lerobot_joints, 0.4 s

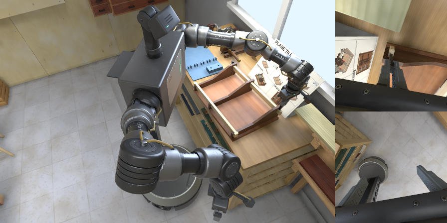R joints -28 133 16 121 -54 22 145, 419 -438 340, 0 0 -100, 0 -100 0, 110. L joints 92 6 -125 39 -72 27 79, 668 235 168, -5 5 -100, -73 -68 0, 7. Torso joints 890. Base. Camera 393 -713 1216, -25 56 -79, 95 30 -9
{"right_j1.pos": -28.3, "right_j2.pos": 133.2, "right_j3.pos": 16.5, "right_j4.pos": 120.8, "right_j5.pos": -54.1, "right_j6.pos": 22.2, "right_j7.pos": 145.3, "right_grip.pos": 100, "left_j1.pos": 91.5, "left_j2.pos": 5.6, "left_j3.pos": -125.0, "left_j4.pos": 38.7, "left_j5.pos": -72.1, "left_j6.pos": 26.7, "left_j7.pos": 79.2, "left_grip.pos": 6, "t1.pos": 890.3, "forward.pos": 0.0, "left.pos": 0.0, "turn_left.pos": 0.0}

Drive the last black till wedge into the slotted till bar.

{"right_j1.pos": -28.3, "right_j2.pos": 133.2, "right_j3.pos": 16.5, "right_j4.pos": 120.8, "right_j5.pos": -54.1, "right_j6.pos": 22.2, "right_j7.pos": 145.4, "right_grip.pos": 100, "left_j1.pos": 90.5, "left_j2.pos": 5.4, "left_j3.pos": -125.2, "left_j4.pos": 37.9, "left_j5.pos": -71.3, "left_j6.pos": 26.5, "left_j7.pos": 79.1, "left_grip.pos": 0, "t1.pos": 890.3, "forward.pos": 0.0, "left.pos": 0.0, "turn_left.pos": 0.0}
